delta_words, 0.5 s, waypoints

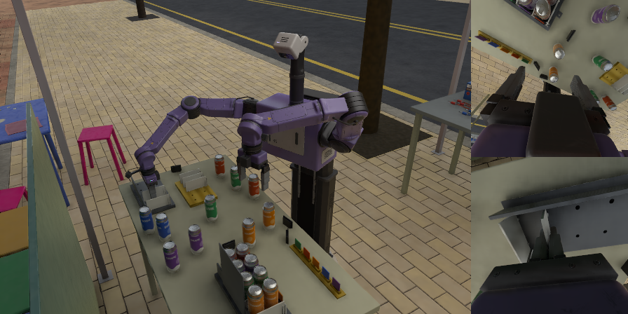R -448 1004 1453, 1 100 0, -45 0 89, 7. L 21 726 1103, 0 100 0, -73 0 68, 94. Base. Camera 1057, -3 49 87, 100 6 0

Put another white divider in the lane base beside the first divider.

R down 26 tipaway 0 close 7 L right 0
